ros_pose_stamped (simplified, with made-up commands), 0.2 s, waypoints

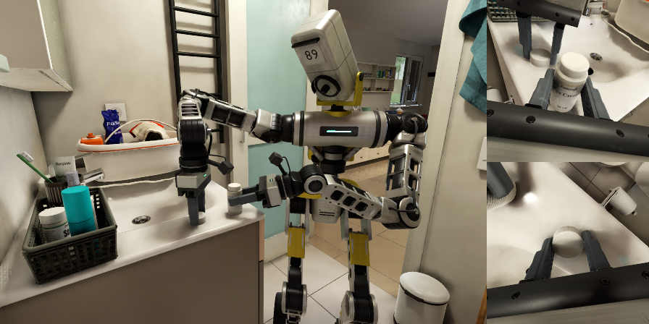R 439 -366 17, 0 0 -100, 100 8 0, 41. L 372 -288 42, 14 -96 -26, -99 -14 0, 37. Camera 955 -129 297, -94 -22 -25, -22 98 -2
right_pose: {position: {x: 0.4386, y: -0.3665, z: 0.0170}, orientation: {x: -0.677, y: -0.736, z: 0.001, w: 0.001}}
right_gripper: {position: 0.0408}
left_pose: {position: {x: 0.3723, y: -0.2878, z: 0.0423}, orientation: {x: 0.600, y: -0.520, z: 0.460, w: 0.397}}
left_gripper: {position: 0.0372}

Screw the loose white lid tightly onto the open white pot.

right_pose: {position: {x: 0.4339, y: -0.3612, z: 0.0633}, orientation: {x: -0.531, y: -0.847, z: 0.001, w: 0.001}}
right_gripper: {position: 0.0308}
left_pose: {position: {x: 0.3723, y: -0.2878, z: 0.0424}, orientation: {x: 0.600, y: -0.519, z: 0.461, w: 0.397}}
left_gripper: {position: 0.0272}
